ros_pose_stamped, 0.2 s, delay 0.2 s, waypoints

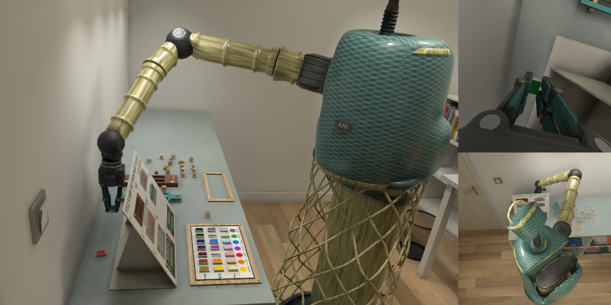R 736 -514 106, 0 0 -100, -81 58 0, 18. Base. Camera 1267 560 799, -66 -65 -37, -73 68 9
pose: {position: {x: 0.7362, y: -0.5139, z: 0.1057}, orientation: {x: -0.456, y: 0.890, z: -0.001, w: 0.002}}
gripper: {position: 0.0181}
base: {forward: 0.0000, left: 0.0000, turn_left: 0.000}

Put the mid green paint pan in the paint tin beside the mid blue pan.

pose: {position: {x: 0.7365, y: -0.5138, z: 0.1309}, orientation: {x: -0.458, y: 0.889, z: -0.002, w: 0.002}}
gripper: {position: 0.0004}
